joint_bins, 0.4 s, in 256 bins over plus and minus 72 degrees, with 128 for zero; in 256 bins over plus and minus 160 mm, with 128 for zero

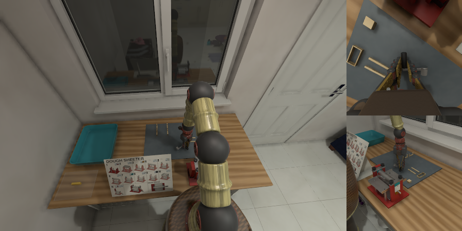R joints 23 52 14 99 1 14 143, 537 -213 53, 0 0 -100, -22 98 0, 16. Torso joints 383. Base. Camera 53 151 1094, 60 -31 -74, -46 -89 0

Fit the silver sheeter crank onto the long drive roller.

140 110 129 142 126 131 99 0 128 128 128 128
